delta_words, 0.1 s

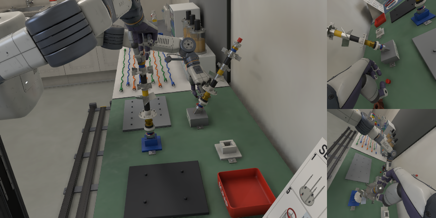R -94 289 989, 1 100 0, 30 0 95, 22, tips 14 27 124, 24 65 126, 5 63 125, -10 42 56, -22 41 51. L 99 571 1270, 0 100 0, -41 0 91, 9, tips 17 -30 107, 18 -64 108, 7 -43 74, -10 -40 66, -21 -39 59. Camera 612, -4 43 90, 100 9 0

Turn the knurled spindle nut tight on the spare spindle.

R left 1 down 1 away 1 cw 24 close 15t504519495i498489497m500493497r500501499l500501500 L right 0 open 1t500500500i500500500m500500500r500500499l500501501
